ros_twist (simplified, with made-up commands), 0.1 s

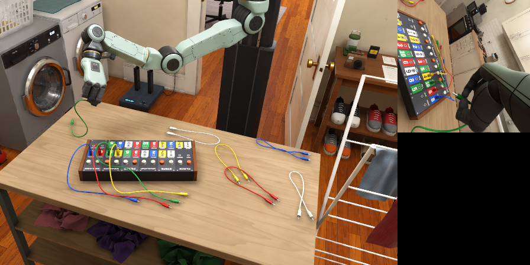R 687 -469 244, 34 -24 -91, 68 73 7, 0, tips 23 43 128, 25 65 131, 8 54 76, -14 51 67. Base. Camera 1662 220 993, -77 -20 -60, -30 95 6

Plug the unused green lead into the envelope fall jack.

twist: {linear: {x: 0.045, y: 0.137, z: -0.210}, angular: {x: 0.00, y: 0.27, z: 0.72}}
gripper: {position: 0.000}
thumb: {thumb_x: 0.000, thumb_y: 0.000, thumb_z: 0.000}
index: {index_x: 0.000, index_y: 0.000, index_z: 0.000}
middle: {middle_x: 0.000, middle_y: 0.000, middle_z: 0.000}
ring: {ring_x: 0.000, ring_y: 0.000, ring_z: 0.000}
cmd_vel: {linear: {x: 0.000, y: 0.000}, angular: {z: 0.00}}
